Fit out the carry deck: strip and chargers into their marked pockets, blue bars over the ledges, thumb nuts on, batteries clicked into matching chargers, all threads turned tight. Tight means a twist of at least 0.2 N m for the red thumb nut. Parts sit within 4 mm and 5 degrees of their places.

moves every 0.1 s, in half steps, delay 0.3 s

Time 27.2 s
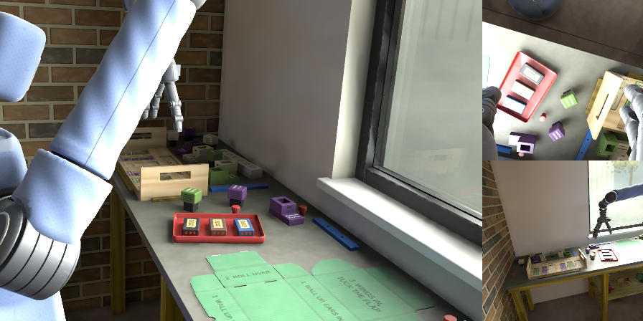C516 R455582632500600500443500582152t500408677i515590678m485590678e475490519

R498498499
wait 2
Re504500505
R496500500
Re510494506
hold
Re512492507
R498500499e515492509
Re516488508
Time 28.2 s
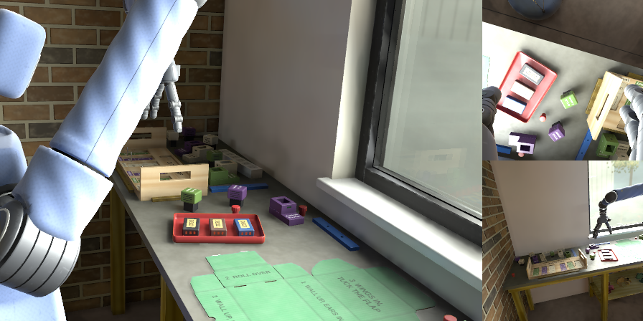C516 R454582632500600500443500582152t500408677i515590678m485590678e476489520

Re516488508
Re516488508
Re517488510
Re519486511
Re519484511
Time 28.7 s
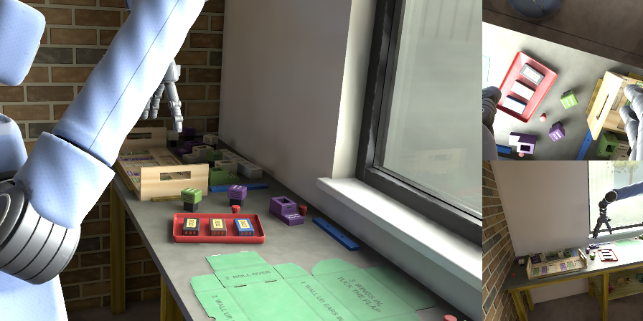C516 R454582632500600500443500582152t500408677i515590678m485590678e479485521

Re519484511
Re521484512
Re521482512
Re521482512
Re519482514
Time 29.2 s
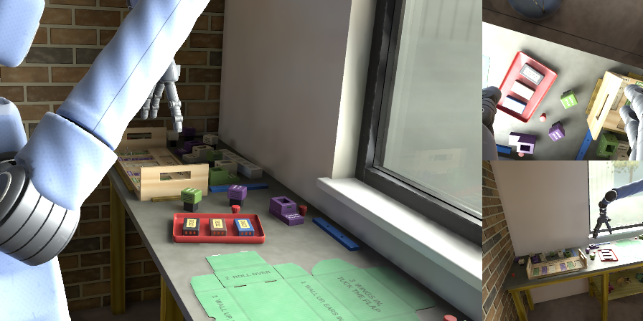C516 R454582632500600500443500582152t500408677i515590678m485590678e484481523

Re518482513
Re518482513
Re518482513
Re517482515
Re517484515
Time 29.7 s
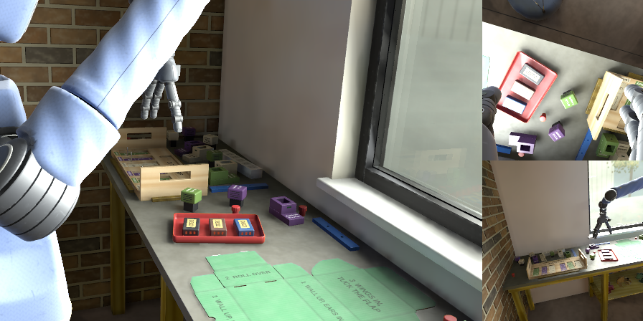C516 R454582632500600500443500582152t500408677i515590678m485590678e488475526

Re517484515
Re515482514
Re515482514
Re514484515
Re514484515
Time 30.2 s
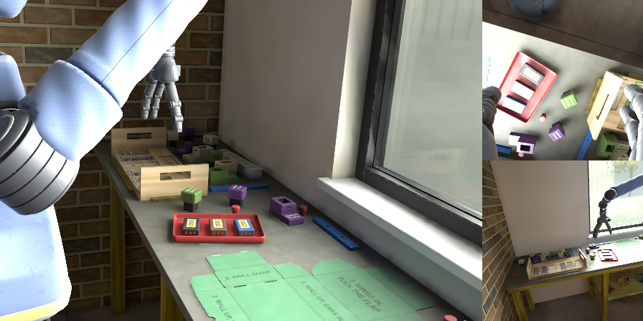C516 R454583632500600500443500582152t500408677i515590678m485590678e493469529

Re514484515
Re512484514
Re511484513
Re511486513
Re511486513
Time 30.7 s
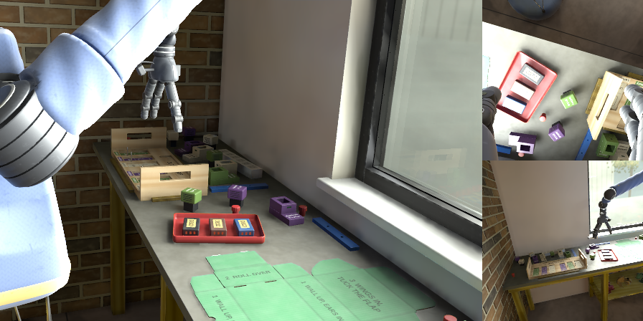C516 R454582632500600500443500582152t500408677i515590678m485590678e496464533

Re511486513
Re511486513
Re510486515
Re510486515
Re510486515
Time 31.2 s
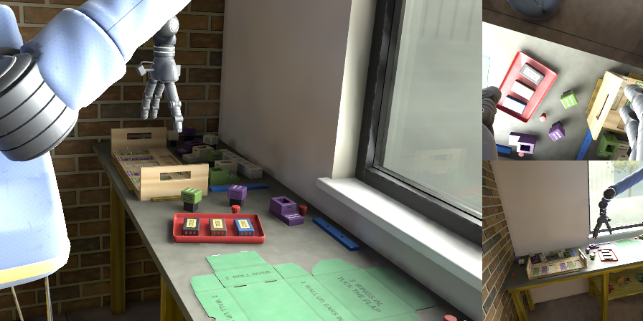C516 R454582632500600500443500582152t500408677i515590678m485590678e498458536

Re510486515
Re508484514
R496496500e508486514
Re507492511
Re506494509
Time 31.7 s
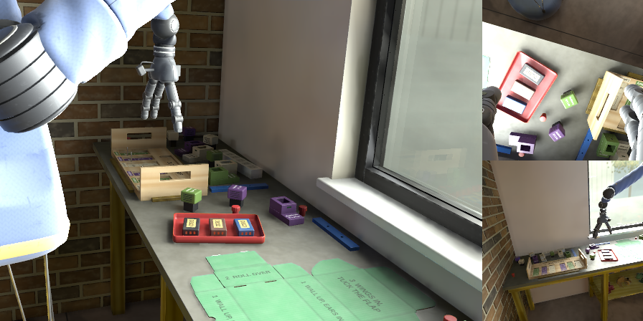C516 R455583632500600500443501582152t500408677i515590678m485590678e501454540

Re505494508
Re505492508
Re505496508
hold
R498496499e504498505
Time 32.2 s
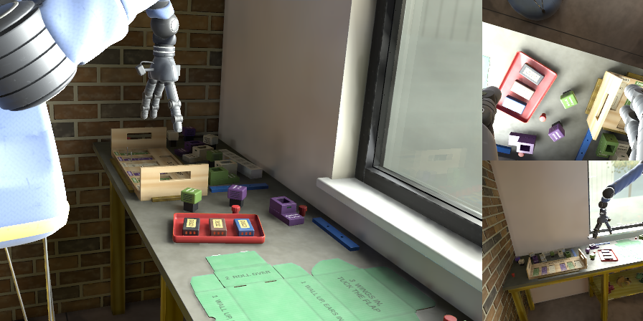C516 R454582632500600500443500582152t500408677i515590678m485590678e502450543

Re502496504
hold
hold
hold
hold
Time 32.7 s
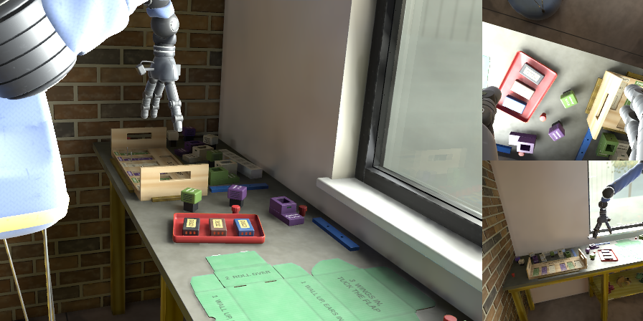C516 R454582632500600500443500582152t500408677i515590678m485590678e502448544

hold
R510502487500494500500t500508500i500492500m500492500
R527506474500484500500t500512500i500488500m500488500
R546512458500474500500t500511500i500489500m500489500
R560516447500468500500t500509499i500490499m500490499e540488457
R566516442500466500500t500507499i500489499m500489499e541486452
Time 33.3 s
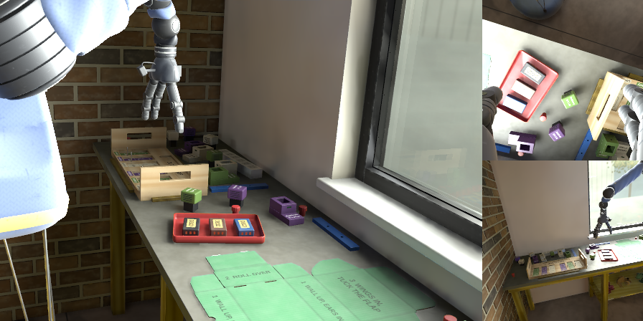C516 R456583630500600500440500580150t500413677i515586679m485586679e503448543

R566518442500466500500t500506500i500489500m500489500e542490450
R566520442500464500500t500506500i500488500m500488500e540494449
R566518442500464500500t500507500i500487500m500487500e538494448
R566518442501464498500t500508500i500488500m500488500e536496449
R566518442499464497500t500508500i500495500m500495500e534496451
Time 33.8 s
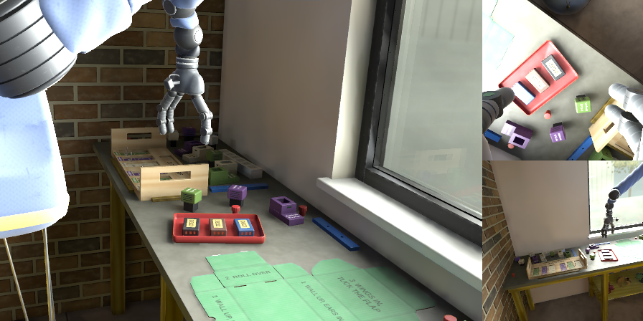C516 R472588617500600500420500560121t500426677i515569678m485569678e514445531

R565518443498464499500t500508500i500495500m500495500e531496453
R566518444500466500500t500509500i500496500m500496500e530496450
R565518443500466500500t500509500
R565518443498464499500t500505500i500494500m500494500e545518445
R566518442499464497500t500500499i500499500m500499500e560538436
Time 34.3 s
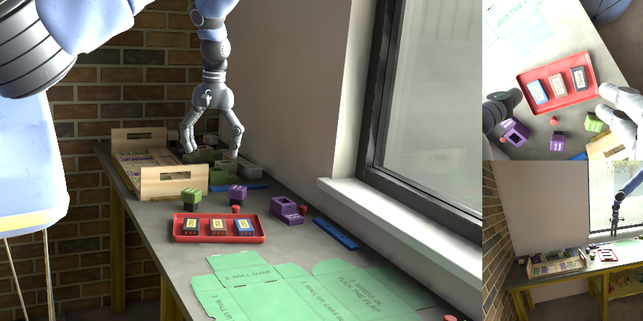C516 R493594599500600500403500525095t500438677i515555678m485555678e523443516

R567520443501464498500t500502500e568554427
R566518444500464500500e567560424
R566518442498464499500e558554428
R565518443499464497500e549550427
R564518445499466497500e545550426
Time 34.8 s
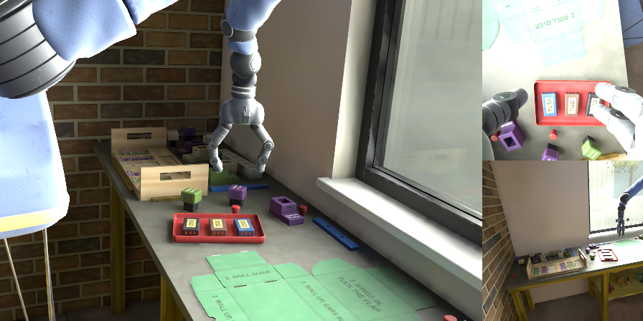C516 R513600583500600501400500491085t500444676i515551678m485551678e537449498

R565518443498466499500e541552424
R566518444501464498500e536550426
R566520442501464498500e527538428
R566518442499464497500e527542425
R565518443498464499500e523540427
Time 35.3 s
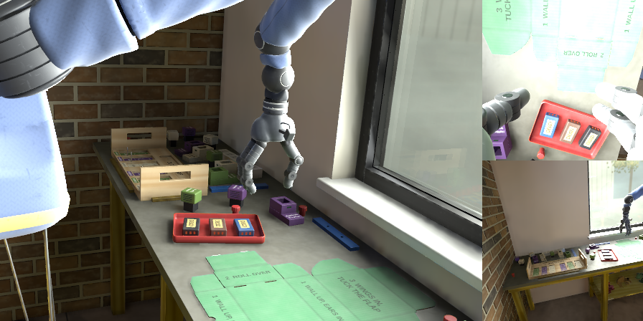C516 R532606566500600501409500458084t500446677i515552678m485552678e551462476

R565518443498464499500e520546433
R566516444499464497500e518548427
R565518443501464498500e513540433
R566518442500464500500e511546432
R567518443499464497500e508542437
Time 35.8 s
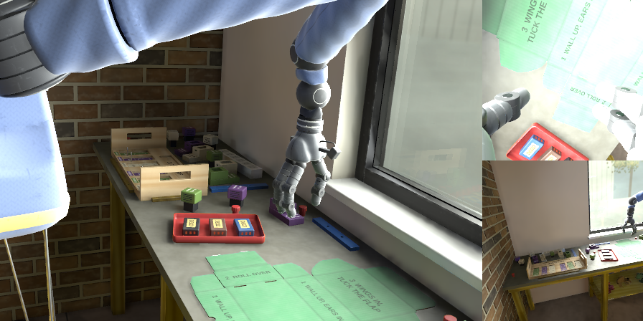C516 R551611550500600501430500429084t500446677i515552678m485552678e557474456

R566520442499464497500e503528448
R566516444501464498500e504538444
R565516443500464500500e503540445
R566520442498466499500
R566518444499464497500
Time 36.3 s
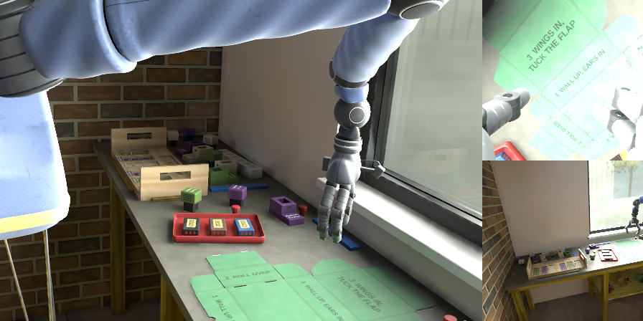C516 R570617534500600501459500409084t500446677i515552678m485552678e560483437

R566516444501464498500e499536455
R565516443501464498500e500540458
R564520441499464497500e498524468
R565516443499464497500e498524473
R565516443499464497500e499536471
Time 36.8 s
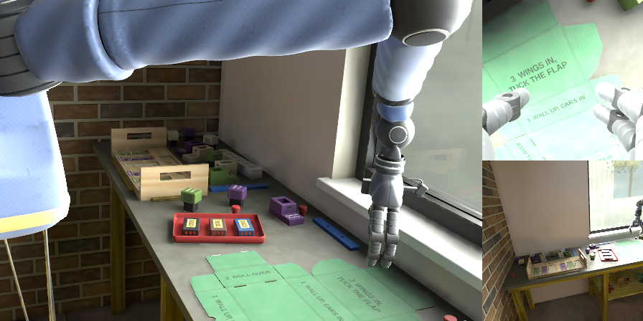C516 R590623518499600501492500400084t500446677i515552678m485552678e559491424

R565518443499464497500e500530481
R566518442501464498500e499512490
R566516444501464498500e501522491
R566516444499466497500e502536489
R562518444498466499500
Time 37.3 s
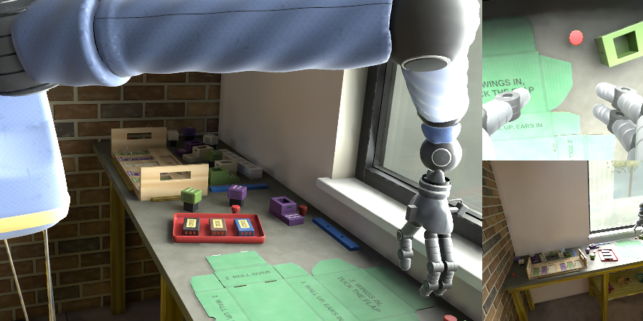C516 R609629501499600500527500404084t500446677i515552678m485552678e559498415

R557514448499468497500
R544510461499476497500
R527506472499484497500
R512500488
hold
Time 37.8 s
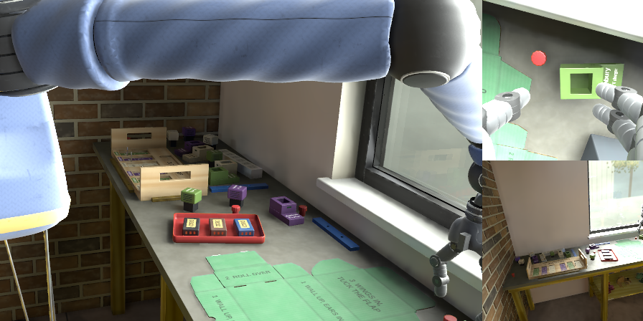C516 R625634487499600500554501416084t500446677i515552678m485552678e559503413

R496496502500500500500
hold
hold
hold
hold
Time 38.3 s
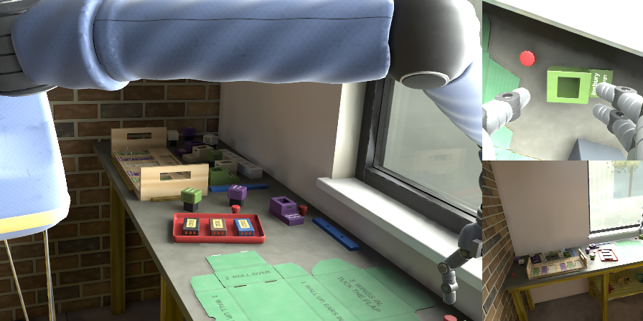C516 R630636484499600500560500420084t500446677i515552678m485552678e559503413

R496494500
R493492500
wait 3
R501512498
R504528493498498499500
R505538489
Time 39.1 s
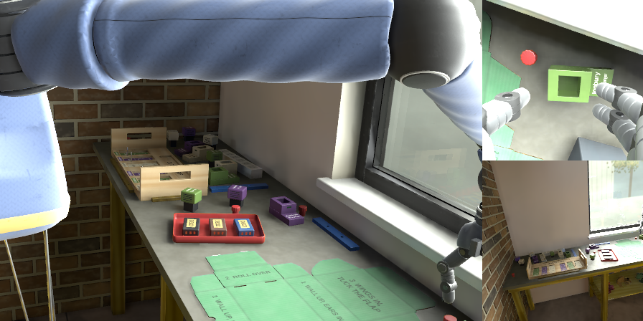C516 R629635484500600500560500420084t500446677i515552678m485552678e559503413

R505540491
R501534494
R498522499
R496514500
R495510501
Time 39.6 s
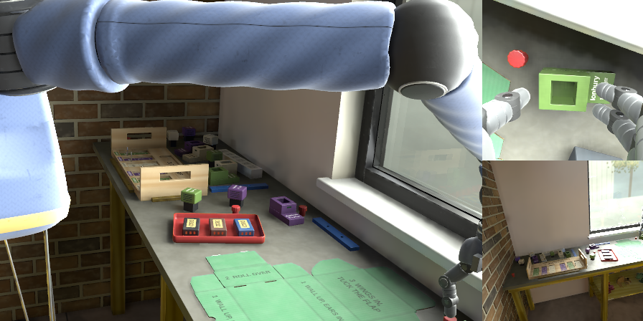C516 R631644482500600499561500421084t500446677i515552678m485552678e559507415

R496504502
hold
hold
hold
Rt500508500i500492500m500492500
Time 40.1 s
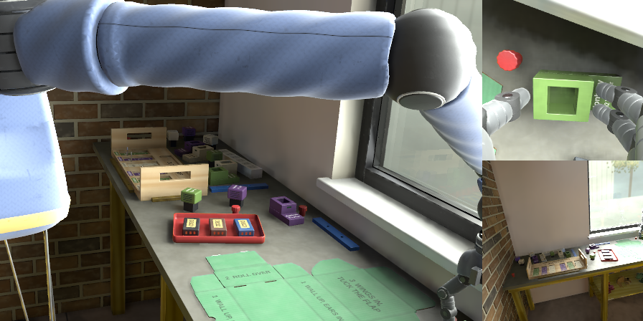C516 R631649482500600499561500421084t500446677i515552678m485552678e560510416

Rt500512500i500489500m500489500
Rt500501500i500499500m500499500
Rt500508499i500494499m500494499
Rt500518497i500487498m500487498
Rt500531493i500476496m500476496
Rt500529493i500477496m500477496
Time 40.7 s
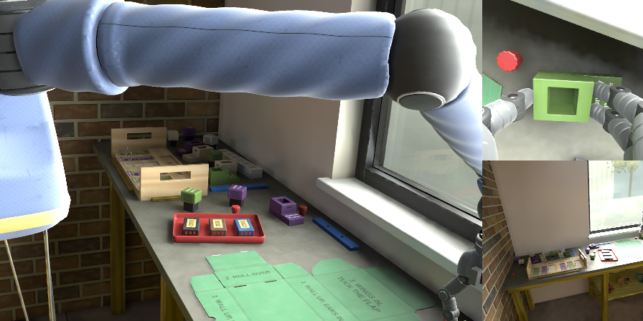C516 R631649482500600499561500421072t500452677i515546678m485546678e560510416

Rt500530492i500475495m500475495
R497484501t500529493i500477496m500477496
R497466501t500527493i500478496m500478496
R487444506501506498500t500526493i500479496m500479496
R468428514500516500500t500525494i500480496m500480496
R455430520500526500500e494472487
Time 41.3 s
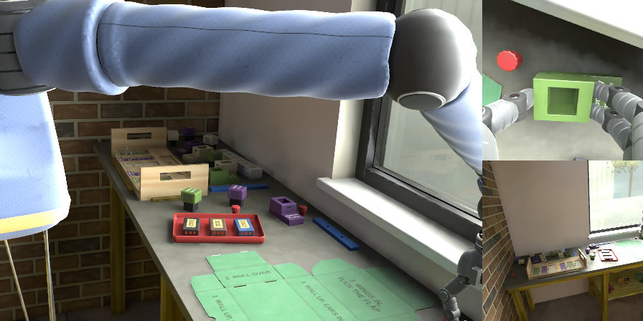C516 R631648482500600499561500421066t500455677i515543678m485543678e560509415

R447448526499532502500
R444464531499534502500i500480497m500480497
R442476530499534502500t500524495
R443480529500534500500
R443484529500534500500
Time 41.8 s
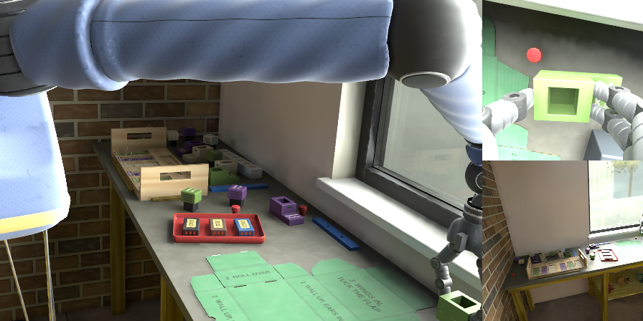C516 R624634485501600500549500413066t500455676i515544678m485544678e557502409

R442484530501534503500
R442484530501534503500
R442484530499534502500
R442486530500534500500
R441486528500534500500e502498508
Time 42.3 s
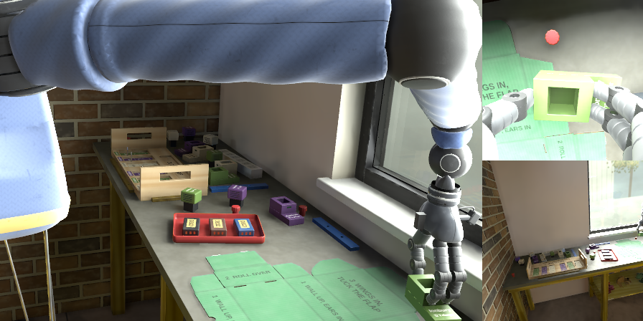C516 R607628494500600500514500401066t500455676i515544678m485544678e556502406

R441486528499536502500
R445484530499534502500t500523495i500481497m500481497
R447486529500532500500
R455486524502526501500
R465490516501518503500
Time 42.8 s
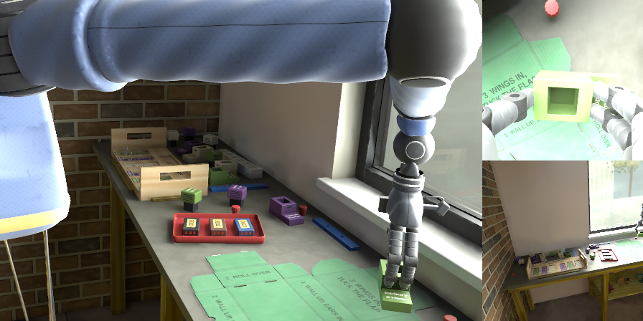C516 R594626501501600500484500401066t500455676i515544678m485544678e557502407

R479492508499512502500
R491494504
hold
R497496501
hold
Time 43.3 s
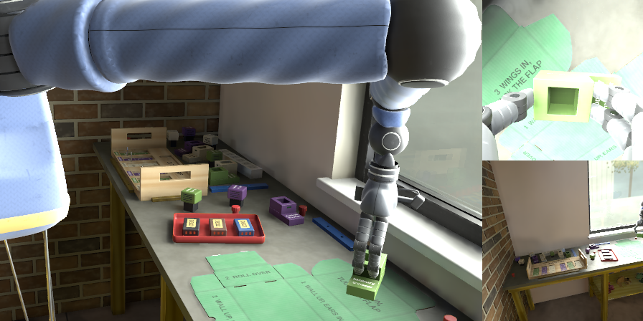C516 R582623508500600500459500409066t500455676i515544678m485544678e557503408

B501502501
B504507504
B509513507
B513521511
B517528516
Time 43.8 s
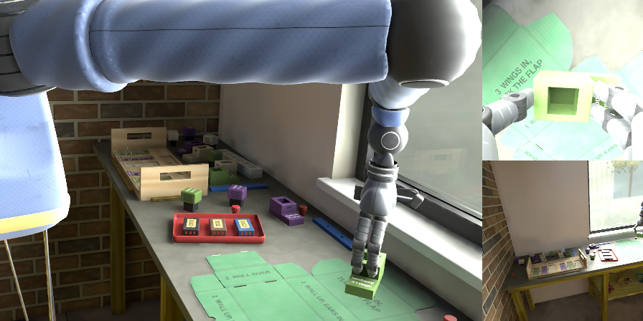C516 R582623509500600500459500409066t500455676i515544678m485544678e557503409

B521534519
B525540522
B527546525
B530550528
B532554530
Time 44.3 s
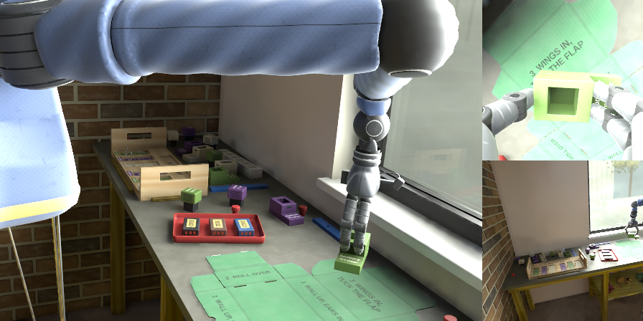C516 R579623538500600500464500407066t500455676i515544678m485544678e560503434

B534557531
B535558532
B535559533
B535559533
B535559532
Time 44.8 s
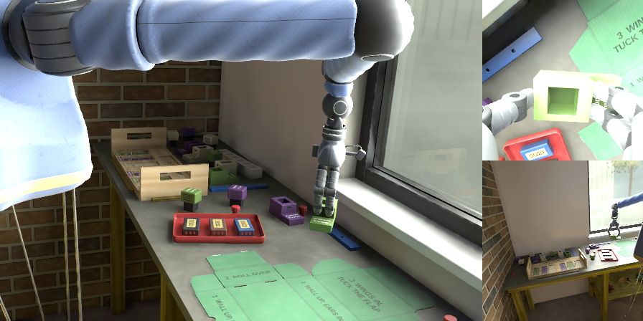C516 R569623594500600500475500403066t500455676i515544678m485544678e562503487

B533556531
B531553530
B530550528
B527545525
B524540522
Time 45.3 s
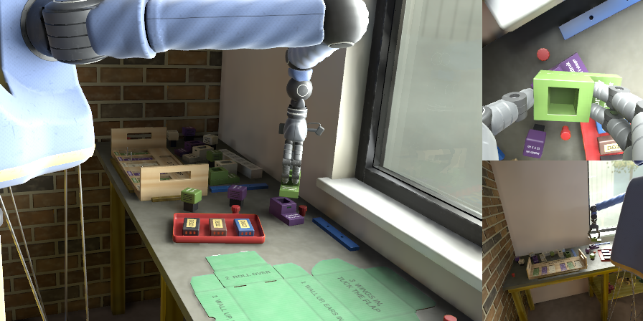C516 R550623654500600499487499401066t500455676i515544678m485544678e556503547

B521534519
B517527515
B512520511
B508513507
B504506504
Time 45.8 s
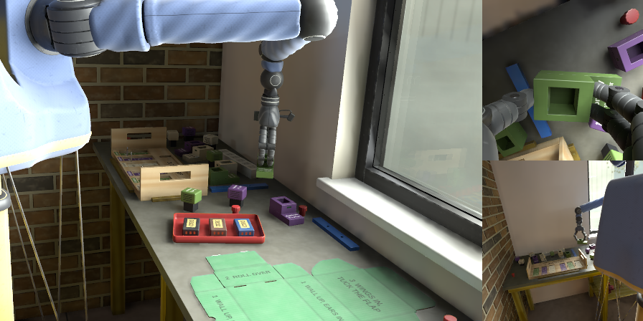C516 R533623695500600499496499400066t500455676i515544678m485544678e548503590

hold
hold
hold
hold
R485476502500504500500
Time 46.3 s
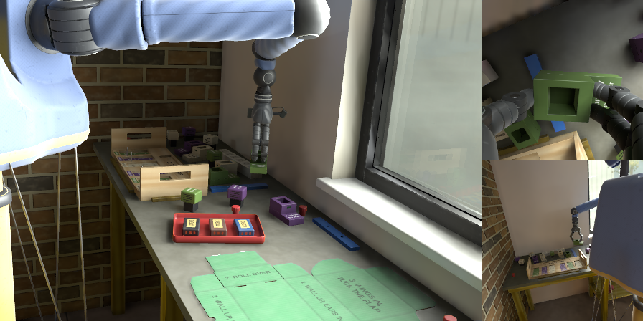C516 R529623703500600500498500400066t500455676i515544678m485544678e545503602

R470458503500510500500e496470502
R444454504500522500500e492458516
R420460505500530500500e493470524
R407470507498534499500
R406480509497536501500e491480541
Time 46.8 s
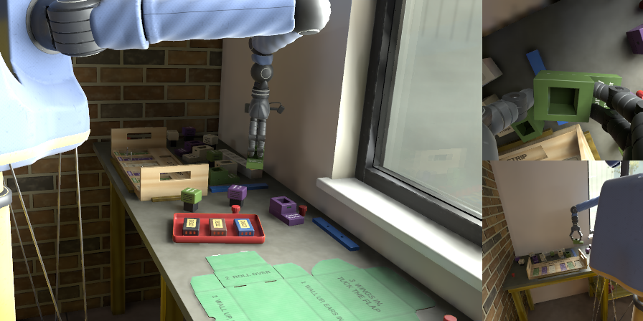C516 R525618704500600500492500400066t500455676i515544678m485544678e545499603

R405484510499538502500e489466542
R405484510499538502500e489474542
R404486508499536502500e490492543
R404486508500536500500e490500548
R404484508500538500500e488498551
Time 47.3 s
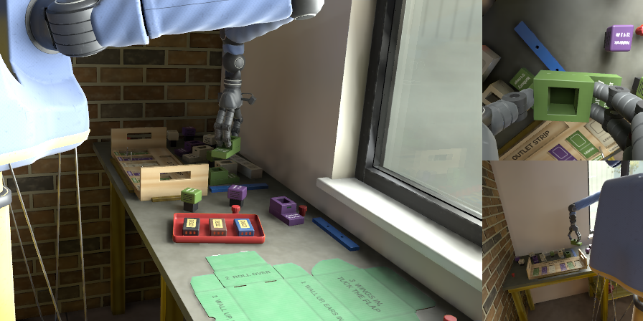C516 R500612706500600500458500409066t500455676i515544678m485544678e542491612

R404486508499538502500e486498554
R404486508499536502500e478478559
R404488508499536502500e471464564
R404498508499536502500e469478567
R407514507499536502500e472506570
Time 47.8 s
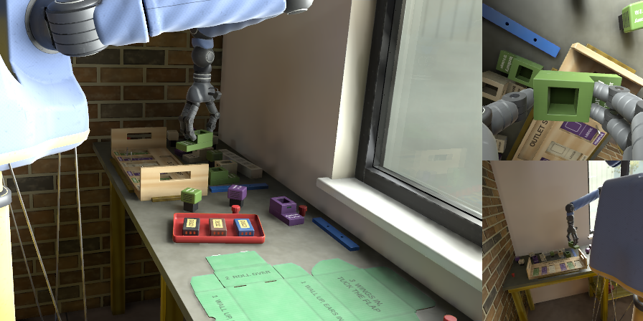C516 R474609708500600500429500430066t500455676i515544678m485544678e538488628

R419546507501532503500e478536566
R436572506501524503500
R458588503499516502500
R477590500500510500500
R489572498e504574512
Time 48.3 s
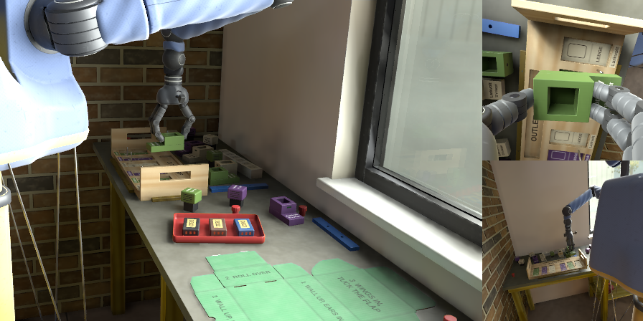C516 R450616711500600500410500456066t500455676i515544678m485544678e529485649

R495546497e508560498
R497520498502500501500e511528490
hold
hold
hold
